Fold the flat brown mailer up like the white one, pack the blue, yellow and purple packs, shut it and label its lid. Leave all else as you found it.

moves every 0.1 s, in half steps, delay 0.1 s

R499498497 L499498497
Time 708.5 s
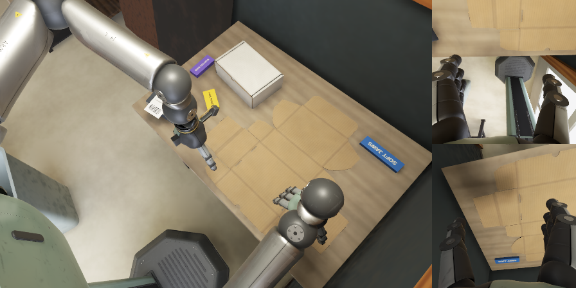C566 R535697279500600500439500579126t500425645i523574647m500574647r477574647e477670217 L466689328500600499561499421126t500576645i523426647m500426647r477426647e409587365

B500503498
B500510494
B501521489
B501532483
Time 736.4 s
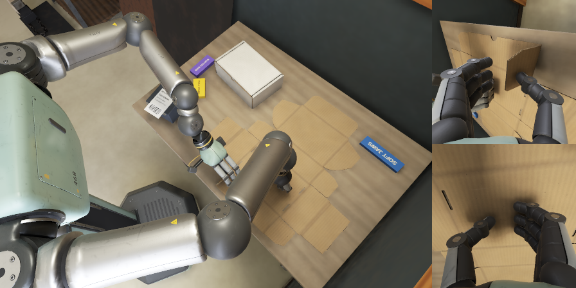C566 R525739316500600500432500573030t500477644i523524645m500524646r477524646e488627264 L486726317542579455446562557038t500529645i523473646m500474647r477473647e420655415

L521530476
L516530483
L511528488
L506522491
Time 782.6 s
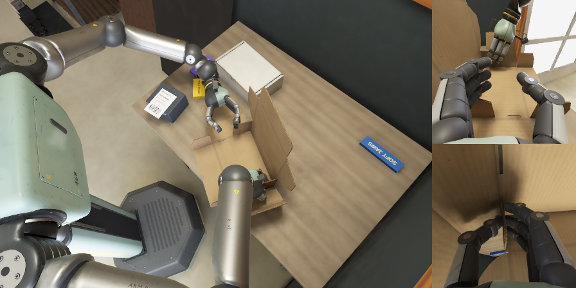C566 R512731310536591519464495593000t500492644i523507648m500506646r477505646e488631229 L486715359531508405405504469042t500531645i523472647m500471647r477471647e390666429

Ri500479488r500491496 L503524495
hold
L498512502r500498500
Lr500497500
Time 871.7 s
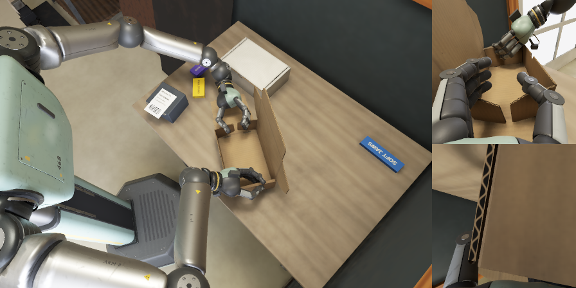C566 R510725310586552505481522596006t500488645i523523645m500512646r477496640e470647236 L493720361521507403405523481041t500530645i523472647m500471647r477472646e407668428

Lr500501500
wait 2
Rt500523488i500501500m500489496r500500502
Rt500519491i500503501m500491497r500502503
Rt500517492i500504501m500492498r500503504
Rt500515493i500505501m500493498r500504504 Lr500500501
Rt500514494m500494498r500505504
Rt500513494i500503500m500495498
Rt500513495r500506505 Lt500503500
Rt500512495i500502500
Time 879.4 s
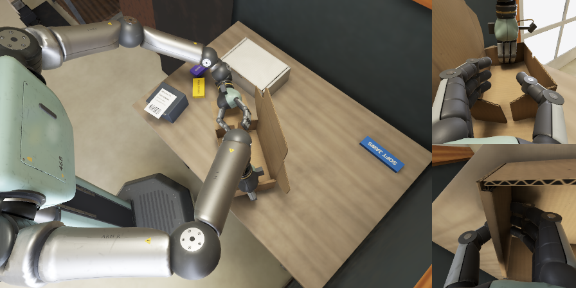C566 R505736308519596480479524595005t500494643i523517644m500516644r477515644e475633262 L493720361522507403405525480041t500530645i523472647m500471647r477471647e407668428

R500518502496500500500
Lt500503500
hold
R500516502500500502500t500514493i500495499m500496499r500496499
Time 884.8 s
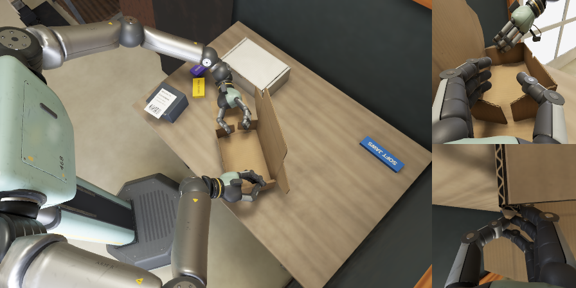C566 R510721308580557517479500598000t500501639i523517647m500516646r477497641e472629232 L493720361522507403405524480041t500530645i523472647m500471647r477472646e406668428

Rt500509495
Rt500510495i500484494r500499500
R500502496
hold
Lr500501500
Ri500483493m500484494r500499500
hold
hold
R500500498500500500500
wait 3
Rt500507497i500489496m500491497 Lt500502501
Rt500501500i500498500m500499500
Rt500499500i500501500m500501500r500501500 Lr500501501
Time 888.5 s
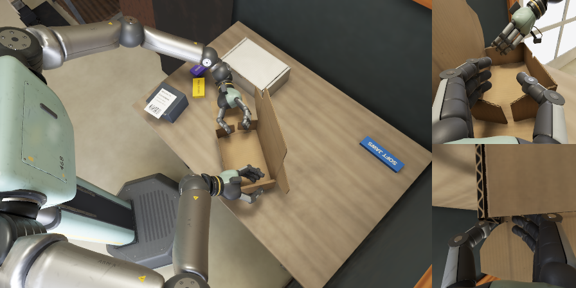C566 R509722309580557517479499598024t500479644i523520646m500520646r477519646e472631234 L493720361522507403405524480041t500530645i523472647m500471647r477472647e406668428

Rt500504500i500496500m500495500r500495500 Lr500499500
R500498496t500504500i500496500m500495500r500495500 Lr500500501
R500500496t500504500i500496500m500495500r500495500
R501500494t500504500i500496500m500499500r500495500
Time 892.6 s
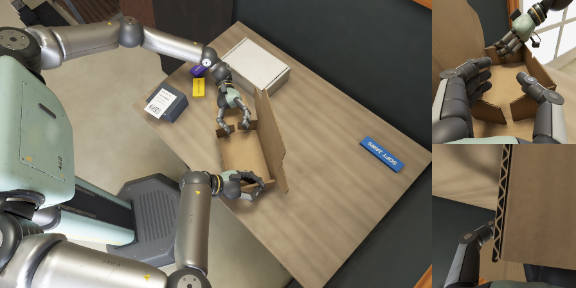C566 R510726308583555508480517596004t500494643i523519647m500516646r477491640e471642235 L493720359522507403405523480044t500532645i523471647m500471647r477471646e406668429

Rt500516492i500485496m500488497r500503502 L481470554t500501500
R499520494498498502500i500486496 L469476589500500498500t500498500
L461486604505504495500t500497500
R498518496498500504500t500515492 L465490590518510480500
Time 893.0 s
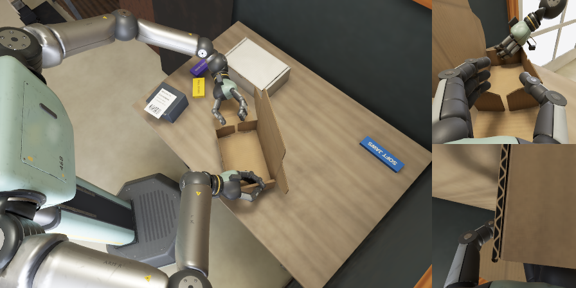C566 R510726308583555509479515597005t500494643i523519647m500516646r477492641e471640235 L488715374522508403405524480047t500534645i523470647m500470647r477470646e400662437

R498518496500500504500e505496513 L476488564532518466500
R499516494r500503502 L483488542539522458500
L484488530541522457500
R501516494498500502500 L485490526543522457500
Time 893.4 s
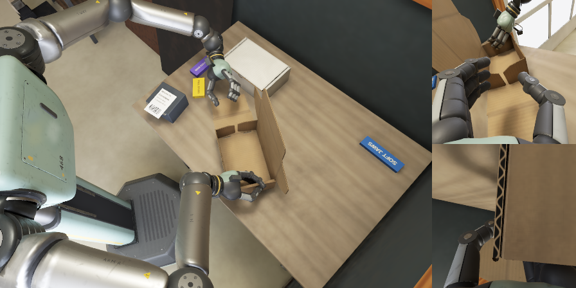C566 R510726308582556510480513597005t500494643i523518647m500516646r477492641e471639236 L483713387515523404412547498045t500533645i523470647m500470647r477470646e400650442

L485492526543522457500
L487498523543524461500
L491506521545526463500e508430503
L496516520544526469500
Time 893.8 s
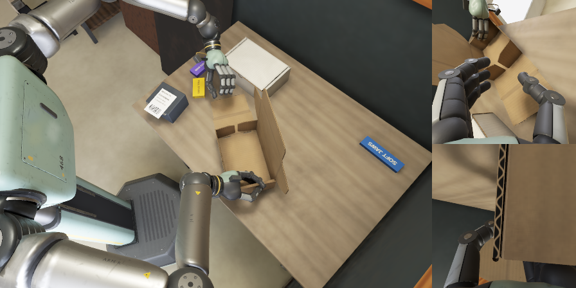C566 R510726308582556510480513597005t500494643i523518647m500516646r477492641e472639236 L479712393511549414433568530045t500533645i523470647m500470647r477470646e399635446

L500524518544526473500
L502532516545528477500
L506538517545528479500e530476481
L507540513544526483500e528492483
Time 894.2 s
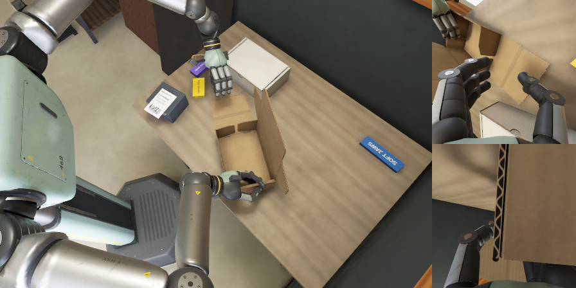C566 R510726308582556510480513597005t500494643i523518647m500516646r477492641e472639236 L479719399509575435461563568045t500533645i523470647m500470647r477470646e404622444

L505538511540524487500e526500485
L505530509531518490500
L503522504521512492500
L502510502513506495500
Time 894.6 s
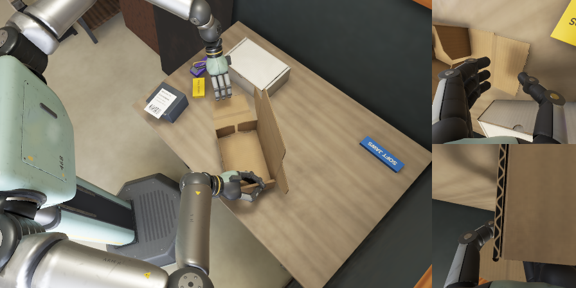C566 R510726308582556510480513597005t500494643i523518647m500516646r477492641e472639236 L480727402508589455479545587045t500533645i523470647m500470647r477470646e408622441

L502502498504502498500
hold
hold
hold
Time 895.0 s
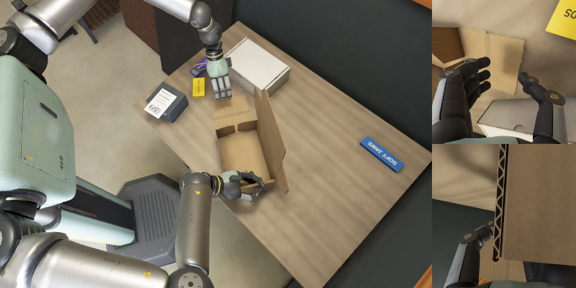C566 R510726308582556510480513597005t500494643i523518647m500516646r477492641e472639236 L480728402509590458481543588045t500532645i523470647m500470647r477470646e409622441

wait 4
L500522496t500496500i500504500m500504500r500503501
L502542496t500496499i500502500m500502500r500501500
L500544496t500490497i500505499m500505499r500504499
L502532496t500498500i500502500m500502500r500502500
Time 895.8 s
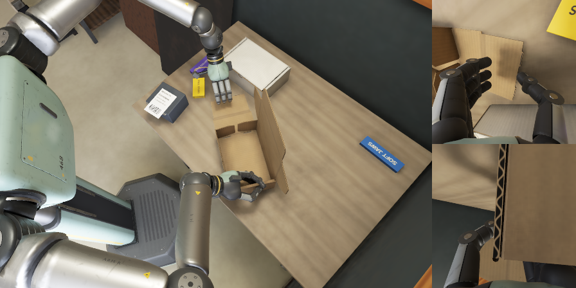C566 R510726308582556510480513597005t500494643i523518647m500516646r477492641e472639236 L481735402508590458481543588039t500529645i523472647m500472647r477472646e410626439

L501518490t500495499i500503500m500503500r500503500
L502506484t500502501i500500501m500500501r500500501
L502500482
L504500484t500503501i500499500m500499500
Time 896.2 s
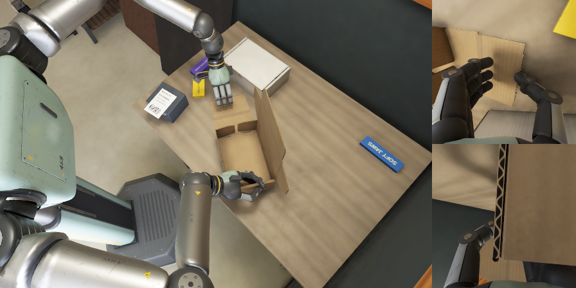C566 R510726308582556510480513597005t500494643i523518647m500516647r477492641e472639236 L481737400509591458481542589036t500527644i523474647m500473647r477473647e411627439

L504500484
L504500482
L502500486
L502496486
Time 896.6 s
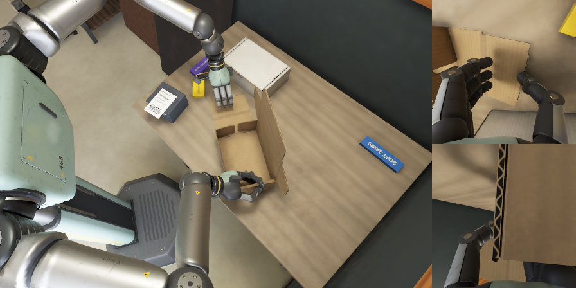C566 R510726308583556510480513597005t500494643i523518647m500516646r477492641e472639236 L481736398509591459481542589041t500532645i523473647m500473647r477473647e412627438

L502486486t500496500
R498516496 L504472486t500494500
L504458482t500492499
L507452477t500490499
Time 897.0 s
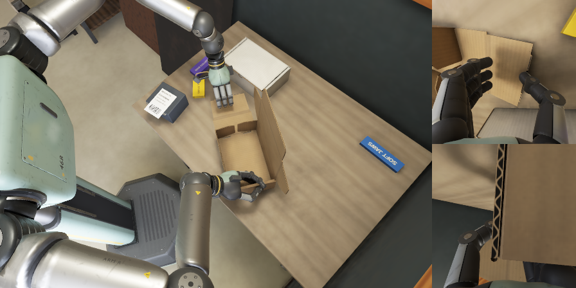C566 R510726308583556510480513597005t500494643i523518647m500516646r477492641e472639236 L482731397508591459481542589045t500535646i523473647m500473647r477473647e411624439

L508452467504502500500t500488498
L511454457510502501500t500487498
L513462443518502504500t500486497
L516472435526502505500t500485497
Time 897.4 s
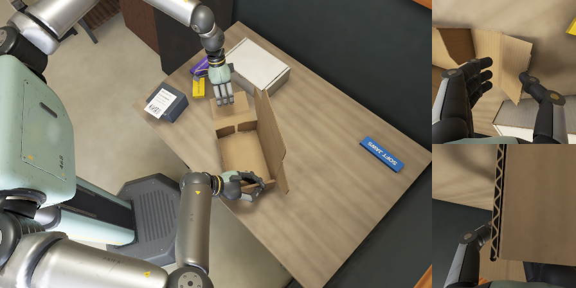C566 R510726308583556509480513597005t500494643i523518647m500516646r477492641e472639236 L483722391506594468480533592043t500534646i523473647m500473647r477473647e414617436

L517484427530502506500t500485497
L516492433526500505500t500486497
L506488483506500501500e514488482
L491482541484500496500t500498500e461492542
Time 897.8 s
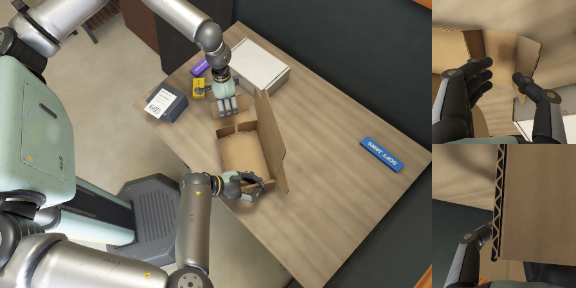C566 R510726308582556510480512597005t500494643i523518647m500516647r477492641e472639236 L485718380503599484480516597029t500520643i523473647m500473647r477473647e424613425

L480500584472500495500t500506502
L476532600468500494500t500509502
L480560586466500494500
L487572559465500492500
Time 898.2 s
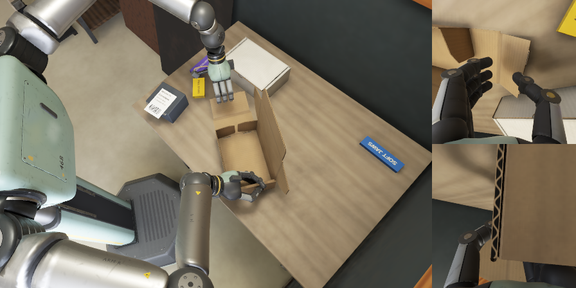C566 R510726308583556510480513597005t500494643i523518647m500516647r477492641e471639236 L481724399507592462481538590035t500525644i523473647m500473647r477473647e410619440

L495566522463500492500
L503548490465500492500
L509524461469500492500
L513500443473500493500
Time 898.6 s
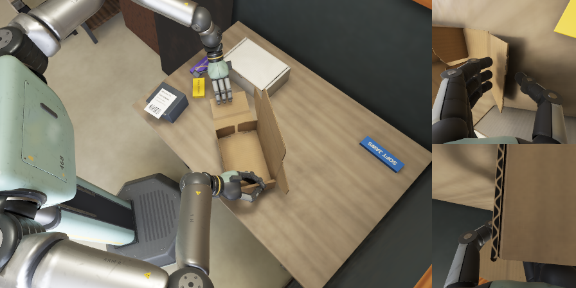C566 R510726308583556510480513597005t500494643i523518647m500516647r477492641e471639235 L482734398512579439484562577037t500527645i523473647m500473647r477473647e406633442

L512478447478498495500
L511460459486498496500
L512442463492500497500e500478504
L515430461
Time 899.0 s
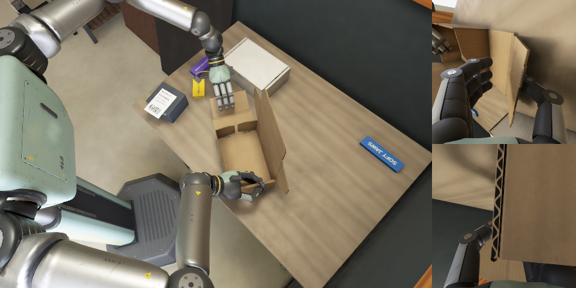C566 R510726308583556510480513597005t500494643i523518647m500516647r477492641e472639236 L484726389515571431485571569038t500528645i523473647m500473647r477473647e405633443

L518428450
L521434440
L522446434t500499500
L524458432
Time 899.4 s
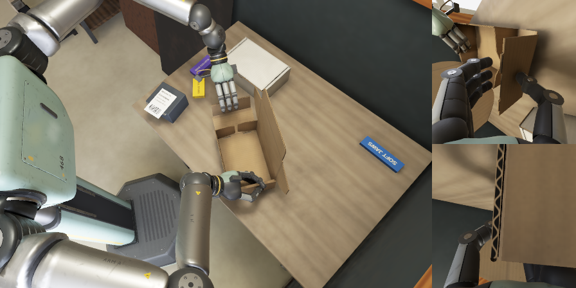C566 R510726308583556510480513597005t500494643i523518647m500516647r477492641e472639236 L488712377515570431485571569038t500529645i523473647m500473647r477473647e407628442

L522472430
L522482430e535494474
L518492434t500498500
L513498443
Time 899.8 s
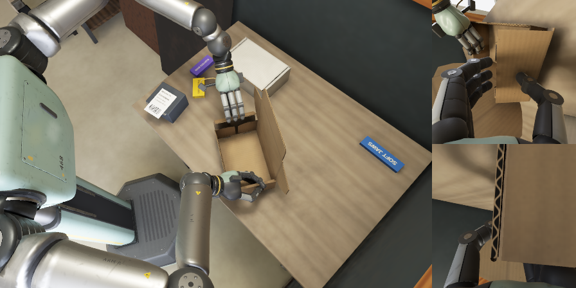C566 R510726308583556510480513597005t500494643i523518647m500516647r477492641e472638236 L493707362514570430485571569038t500529645i523473647m500473647r477473647e414626437

L506502466500500500500
hold
hold
hold
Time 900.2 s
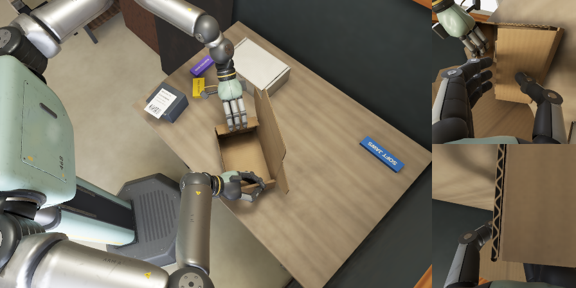C566 R510726308583556510480513597005t500494643i523518647m500516647r477492641e472639236 L494707358514571431485571569037t500527645i523473647m500473647r477473647e415627435

hold
L500500498t500501501
L497496512
L492488535t500501500
L486484563t500501500
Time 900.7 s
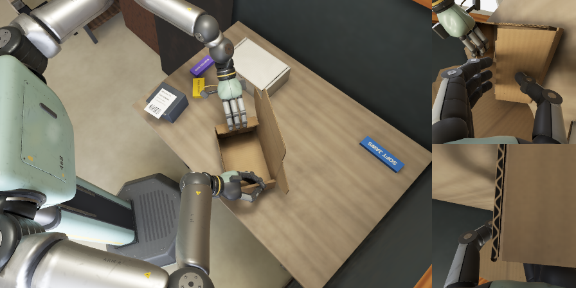C566 R510726308583556510480513597005t500494643i523518647m500516647r477492641e472639236 L493707360514570431485571569037t500528645i523473647m500473647r477473647e413626437

L482482584
L478488596498500500500
L478500600496500500500
L478506598494500499500e468496518
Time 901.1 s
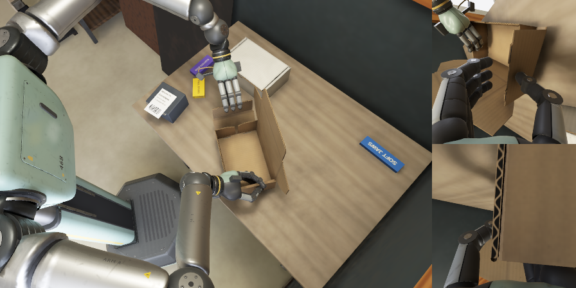C566 R510726308583556510480513597005t500494643i523518647m500516647r477492641e472639236 L489704379515570430486572568038t500528645i523473647m500473647r477473647e404624444

L481506590494500499500e476496513
L485506577e487496509
L487506555498500500500
L492502533
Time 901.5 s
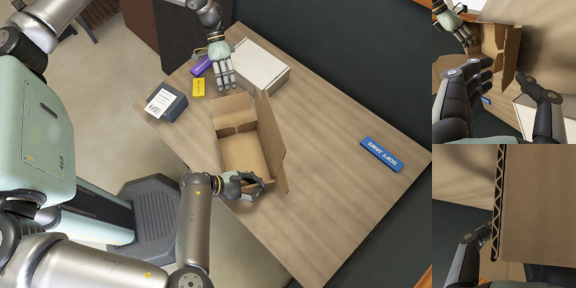C566 R510726308583556510480513597005t500494643i523518647m500516647r477492641e472639236 L485706398515567427486574566038t500528645i523473647m500473647r477473647e400623446

hold
hold
hold
L500530496
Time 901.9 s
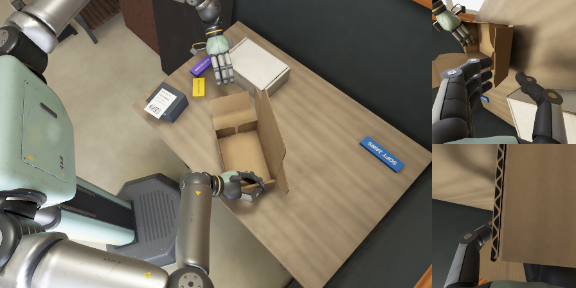C566 R510726308583556510480513597005t500494643i523518647m500516647r477492641e472639236 L484706402515567427486574565038t500528645i523473647m500473647r477473647e399623447

L500562496
L501584492
L504590484
L506576463
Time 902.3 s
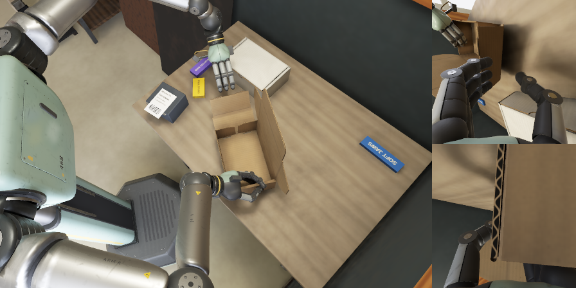C566 R510726308583556510480513597005t500494643i523518647m500516647r477492641e472639236 L485720400515567427486574565038t500528645i523473647m500473647r477473647e404633444

L511550443
L514508435
L514478431500500500500
L516464433496500500500e513492493
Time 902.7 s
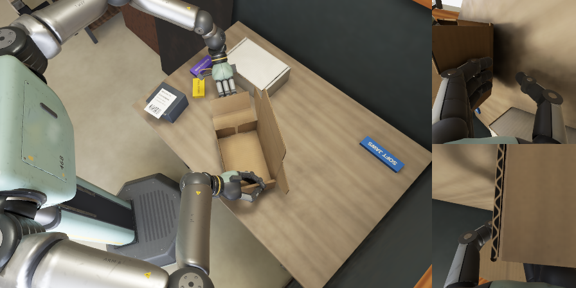C566 R510726308583556510480513597005t500494643i523518647m500516647r477492641e472639236 L487728389515567427486575565038t500528645i523473647m500473647r477473647e407637441

L514468435494500499500e513492491
L514476435
L514484433
L514498433
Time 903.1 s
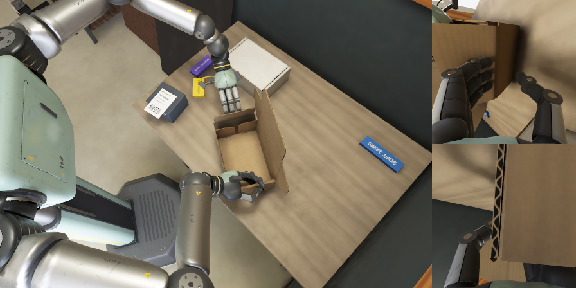C566 R510726308583556510480513597005t500494643i523518647m500516647r477492641e472639236 L490721374516564425486576563037t500528645i523473647m500473647r477474647e410636439

L513508439506500501500r500499500
L510510453520500504500
L506510470533500508500
L502508480541500509500
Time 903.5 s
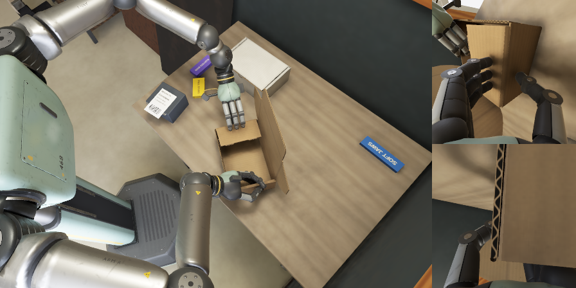C566 R510726308583556510480513597005t500494643i523518647m500516647r477492641e472639236 L493722363514571431485570570038t500528645i523473647m500473647r477473646e417634434

L502508486544498505500
L503510492545494495500m500501500e532462468
L502514496546488483500i500501500e523468477
L504512498545486475500t500499499e519474478
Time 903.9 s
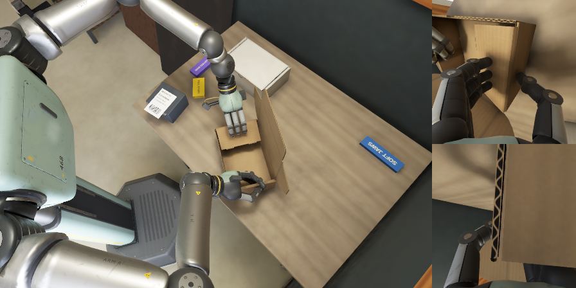C566 R510726308583556510480513597005t500494643i523518647m500516647r477492641e472639236 L493724361517589458482545587038t500529645i523472647m500473647r477473647e423626428

L504510498544486471500
L506504499540488465500i500502500
L508494499539490458500
L508492501538490454500
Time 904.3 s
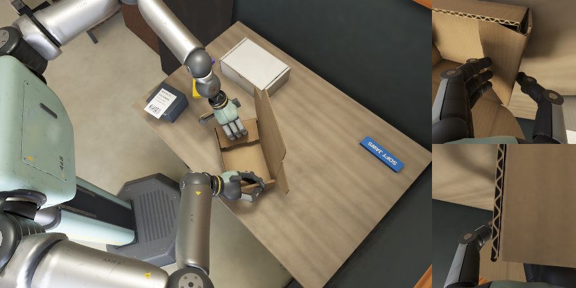C566 R510726308583556510480513597005t500494643i523518647m500516647r477492641e472639236 L495726361542590489480521596037t500528645i523472647m500474647r477473647e427623422

L510490501536492452500i500503500e529508457
L508490503532494453500t500500501e529514457
L506488503525496457500e524520465
L502490500518498464500i500504499
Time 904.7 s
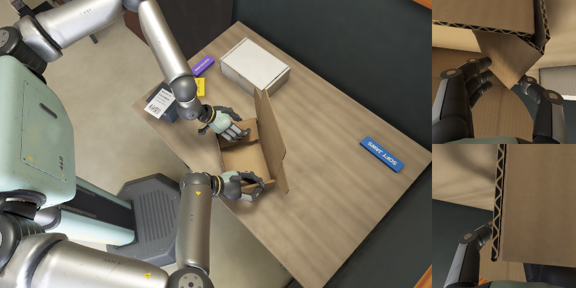C566 R510726308583556510480513597005t500494643i523518647m500516647r477492641e472639236 L497723362570571512479505598037t500528645i523472647m500474647r477473647e433626414

L502494502511500475500i500504499
L500498502508500487500i500504499
Lt500499499
hold
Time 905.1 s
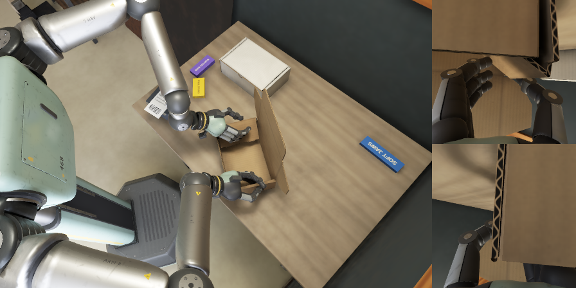C566 R510726308583556510480513597005t500494643i523518647m500516647r477492641e472639236 L497721362580558517479500598037t500529645i523473647m500474647r477473647e434628412

hold
L502502504t500496500i500501500m500503500r500504500
L499502508t500495500m500505500r500505500
L499502508r500505500
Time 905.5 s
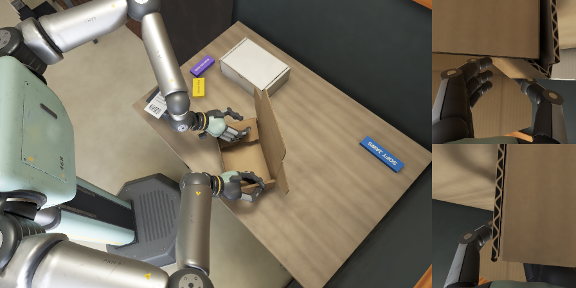C566 R510726308583556510480513597005t500494643i523518647m500516647r477492641e472639236 L497721362580558517479500598034t500527645i523472647m500475647r477474647e434628412

L499502508t500495500i500501500m500505500r500505500
L499502508t500495500m500505500r500505500
L499502508i500502499m500505500r500505500
L499502508t500495500i500502499m500505500r500505500
